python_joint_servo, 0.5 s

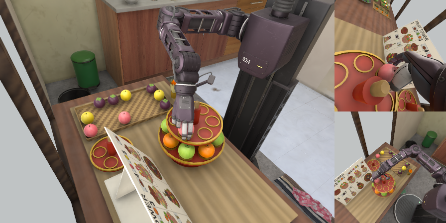R joints 98 22 -100 90 85 -52 27, 543 44 182, -7 -2 -100, 71 70 -7, 54, tips 13 6 104, 20 72 105, 6 72 105, -8 36 48, -18 35 44. Torso joints 648. Base. Camera 903 325 659, -51 -53 -67, -75 66 6
arm.servo_j([1.711, 0.390, -1.752, 1.565, 1.480, -0.905, 0.475])
arm.gripper.move(0.054)
arm.move_thumb(0.013, 0.006, 0.104)
arm.move_index(0.020, 0.072, 0.105)
arm.move_middle(0.006, 0.072, 0.105)
arm.move_ring(-0.008, 0.036, 0.048)
arm.move_little(-0.018, 0.035, 0.044)
torso.move(0.648)
base.move(0.000, 0.000, 0.000)

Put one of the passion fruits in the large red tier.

arm.servo_j([1.738, 0.389, -1.734, 1.558, 1.514, -0.933, 0.458])
arm.gripper.move(0.055)
arm.move_thumb(0.013, 0.005, 0.104)
arm.move_middle(0.006, 0.073, 0.105)
arm.move_ring(-0.008, 0.035, 0.052)
arm.move_little(-0.018, 0.033, 0.048)
